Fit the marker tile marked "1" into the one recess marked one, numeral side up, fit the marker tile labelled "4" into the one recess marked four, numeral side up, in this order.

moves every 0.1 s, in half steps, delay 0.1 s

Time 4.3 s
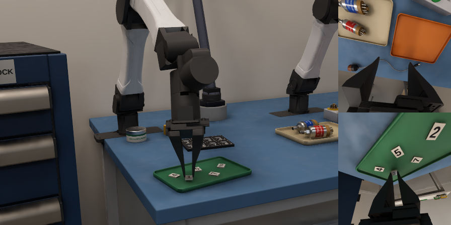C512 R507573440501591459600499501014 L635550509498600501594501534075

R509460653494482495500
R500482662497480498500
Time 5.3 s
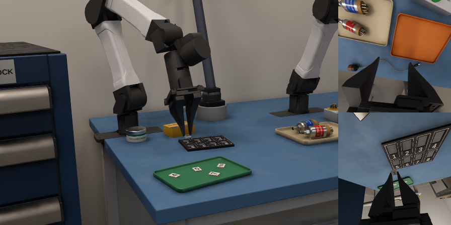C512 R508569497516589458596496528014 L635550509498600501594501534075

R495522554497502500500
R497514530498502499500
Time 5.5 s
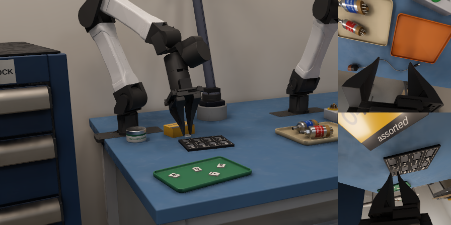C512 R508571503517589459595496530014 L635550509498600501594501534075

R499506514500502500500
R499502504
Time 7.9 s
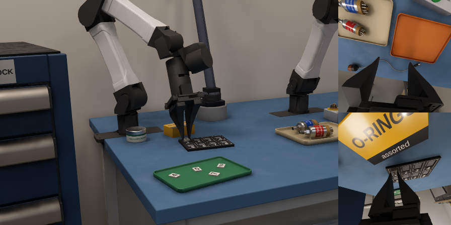C512 R507574506513591461595499530014 L635550509498600501594501534075

R501502498500500500506
R501500498
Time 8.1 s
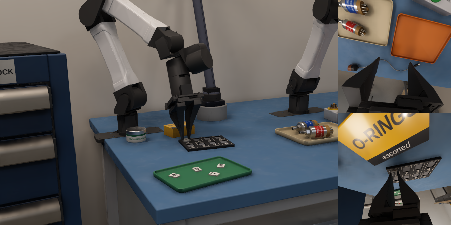C512 R507574506513591461595499530014 L635550509498600501594501534075

R501500498
hold
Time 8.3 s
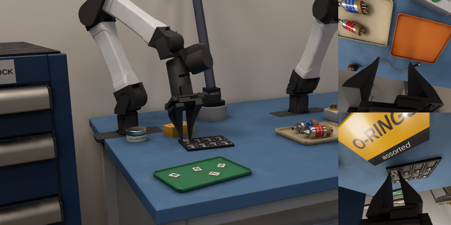C512 R507574506513591462595499530020 L635550509498600501594501534075

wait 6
R499482492502490501500
R499464477503480502500
R503446435500466500500
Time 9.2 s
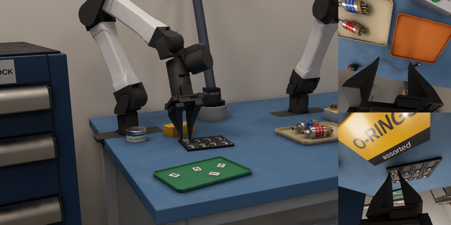C512 R507574506513592462595499531020 L635550509498600501594501534075

R511434391493452492506
R510440363490442493500
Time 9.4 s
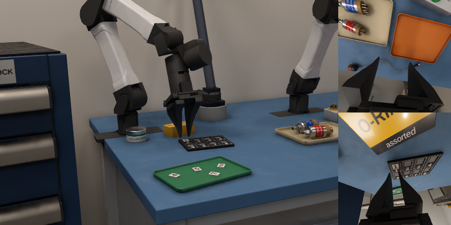C512 R507569500515591462594499535026 L635550509498600501594501534075

R501454354488432493500
R500470356488426496500
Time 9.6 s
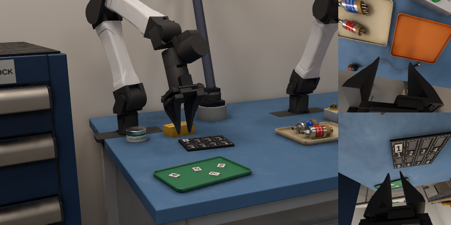C512 R506566492519591462591498541026 L635550509498600501594501534075

R500480358488424496500
R498492362488424496500
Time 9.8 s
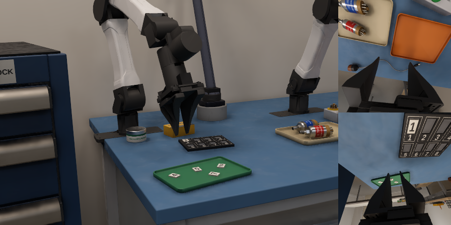C512 R505564482523590464585499552026 L635550509498600501594501534075

R496500365490426497500
R491506361491430496500
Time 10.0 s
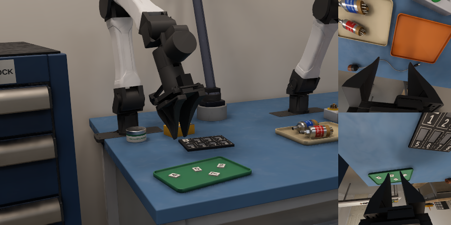C512 R504564472528590467577499564026 L635550509498600501594501534075

R492510357491436496500
R494516361489448494500
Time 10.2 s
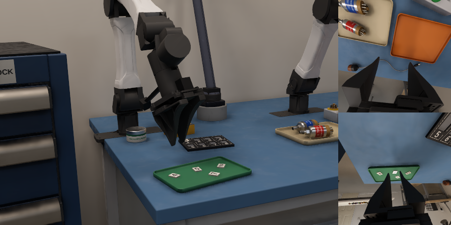C512 R503565462532590470568500574026 L635550509498600501594501534075

R494520376488462496500
R497524410492476497500
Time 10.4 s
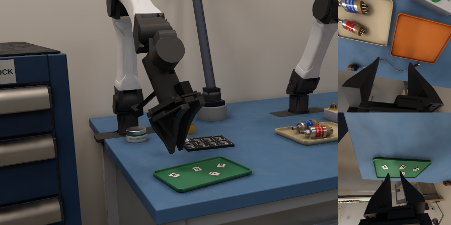C512 R502566451536589471560502580026 L635550509498600501594501534075

R497524440495486496500
R499516467497494498500
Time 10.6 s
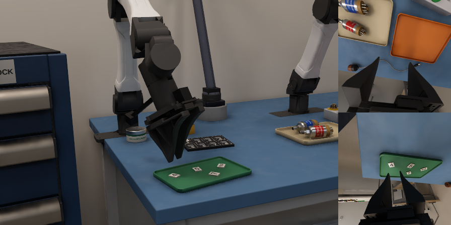C512 R501568445538588472556502583026 L635550509498600501594501534075

R500508487498498499500
hold
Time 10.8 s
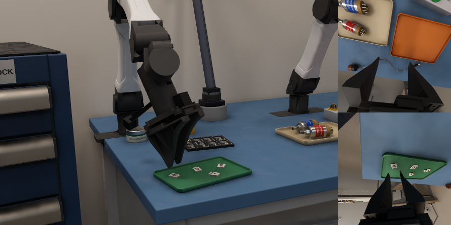C512 R501570444538589473554502584026 L635550509498600501594501534075

R502500494
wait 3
R506508489498498496500
R510518487
R506530492504498498500
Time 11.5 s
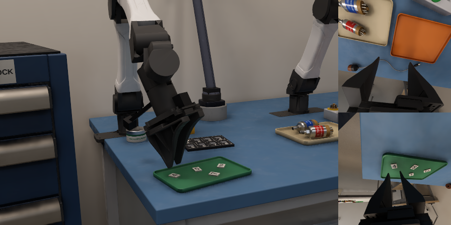C512 R501570444538588473554502584026 L635550509498600501594501534075

R500542500509500502500
R496548505512500504500
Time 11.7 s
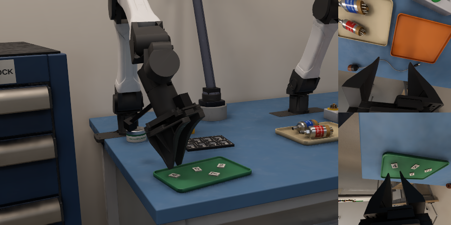C512 R501571443539588473554502584026 L635550509498600501594501534075

R495540506510500503500
R496530505508500503500
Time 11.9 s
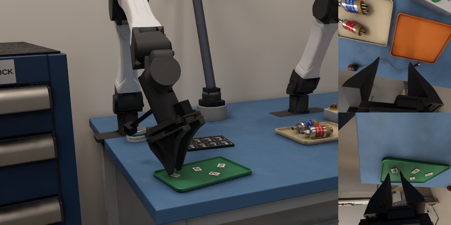C512 R501574444538589476554500584026 L635550509498600501594501534075

hold
hold
